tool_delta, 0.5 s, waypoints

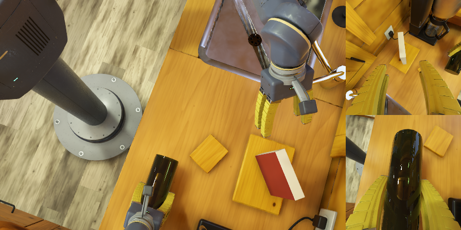R -36 958 -62, 20 87 46, 95 -5 -32, 71. L 266 706 114, 20 80 -57, -95 0 -32, 76. Camera 1002, 2 98 18, 100 -2 0

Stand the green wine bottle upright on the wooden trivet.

R580547471491448456490 L500500500500500500499
